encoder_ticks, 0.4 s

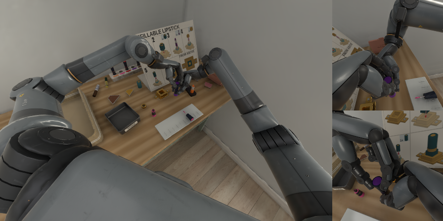R joints 59 15 -36 75 92 -84 19, 523 129 94, -73 26 -63, 50 84 -23, 6, tips 17 30 123, 25 60 124, 6 45 64, -14 43 57. L joints 34 73 -25 110 -87 57 -158, 518 131 145, -13 -41 -90, -94 35 -3, 14, tips 19 -31 123, 25 -62 124, 6 -61 125, -13 -40 59. Torso joints 546. Base. Head 22 54. Camera 119 28 491, 55 22 -81, 37 -93 0
2715,2222,1640,2905,3095,1093,2259,6,17,30,123,25,60,124,6,45,64,-14,43,57,2429,2883,1763,3295,1056,2692,246,14,19,-31,123,25,-62,124,6,-61,125,-13,-40,59,546,0,0,2048,2294,2663

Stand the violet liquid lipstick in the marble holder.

2699,2232,1640,2934,3081,1112,2291,8,16,28,124,25,62,124,6,44,64,-13,43,57,2423,2871,1766,3278,1084,2698,192,0,17,-42,120,25,-58,123,6,-54,121,-13,-42,57,546,0,0,2048,2295,2663
